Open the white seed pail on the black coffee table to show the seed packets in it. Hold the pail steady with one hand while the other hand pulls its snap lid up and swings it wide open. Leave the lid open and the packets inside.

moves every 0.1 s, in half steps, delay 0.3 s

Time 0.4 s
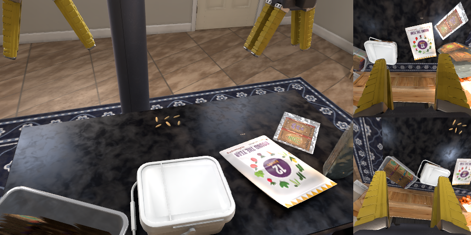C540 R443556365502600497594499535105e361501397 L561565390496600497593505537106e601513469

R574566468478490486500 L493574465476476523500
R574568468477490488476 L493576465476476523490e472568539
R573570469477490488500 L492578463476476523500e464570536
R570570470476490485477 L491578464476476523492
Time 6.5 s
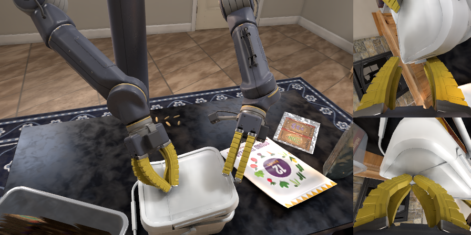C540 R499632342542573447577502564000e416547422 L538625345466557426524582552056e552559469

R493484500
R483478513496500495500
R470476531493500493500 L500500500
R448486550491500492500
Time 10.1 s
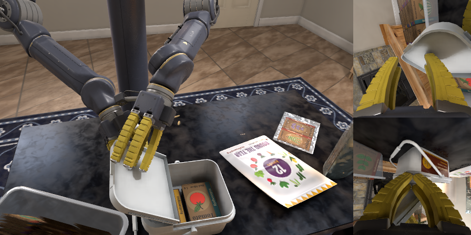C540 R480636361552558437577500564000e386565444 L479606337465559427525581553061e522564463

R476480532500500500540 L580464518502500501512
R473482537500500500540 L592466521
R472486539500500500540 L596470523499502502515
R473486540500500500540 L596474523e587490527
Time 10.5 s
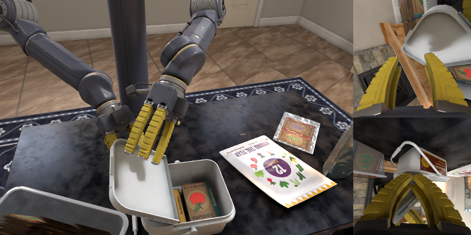C540 R477633365551559438577500564000e382565445 L488601340466559427525581553061e528564466

R473486537500500500540e458500523 L596478523500500500507e584486528
R473484537500500500540e458498523 L596480523
R472486539498500499540e458500526 L597482526500500500507
R473484537498500499540e461500530 L598482524
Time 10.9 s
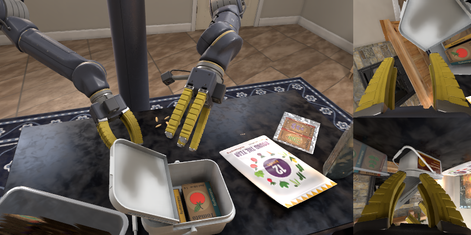C540 R471630373551559438577500564038e372567451 L508594345465559427525581553083e544564472

R473484537500500500538 L598482524500500500507
R473482537 L598484524
R474482535 L595486525500502500506
R475480529 L584486523
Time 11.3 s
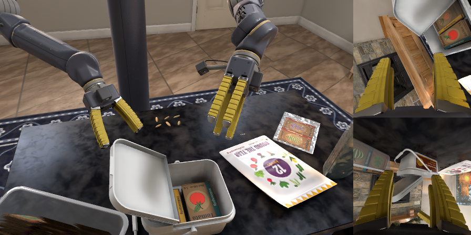C540 R465627381551559437577500563092e363566456 L529590350465559427525581553098e560560478

R478482524 L572488520
R485484517 L553492513
R491488511 L539496510
L520498505
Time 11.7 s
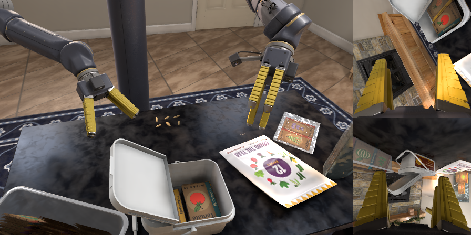C540 R459622388551559437577500563110e355565462 L548587356465559427526581553108e574554484

R497498501
hold
R500500500
hold
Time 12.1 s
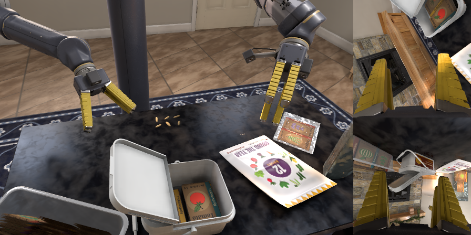C540 R458620390551559437577500563110e352565464 L555586358465559427526581553108e579551487

hold
L497500501
L497498501
hold
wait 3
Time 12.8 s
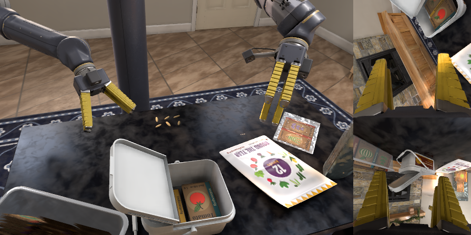C540 R458620390551559437577500563110e352565464 L555586358465559427526581553108e579551487

hold
hold
hold
hold
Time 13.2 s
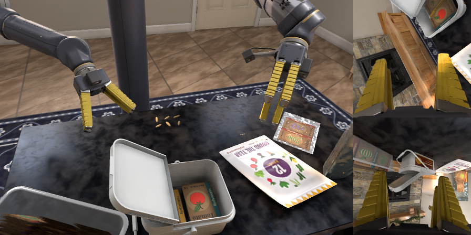C540 R458620390551559437577500563110e352565464 L555586358465559427526581553108e579551487

hold
hold
hold
hold
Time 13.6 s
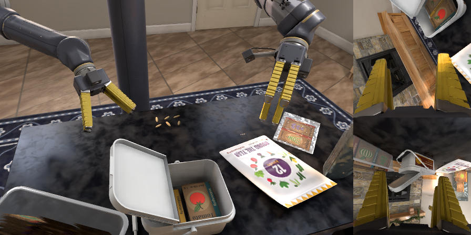C540 R458620390551559437577500563110e352565464 L555586358465559427526581553108e579551487

done
